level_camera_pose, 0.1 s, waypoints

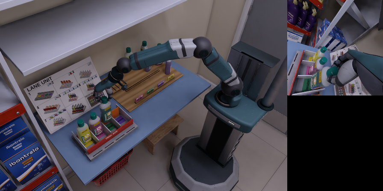R -197 912 838, -2 100 0, -99 -2 -12, 25, tips 15 25 125, 21 65 125, 4 64 125. Base. Camera 2022, 1 72 69, 100 -1 0
R451728460498600500401498488025t500500500i500500500m500500500 B500500500

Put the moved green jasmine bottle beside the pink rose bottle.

R450733460499600500400499490011t502517496i499490497m501495499
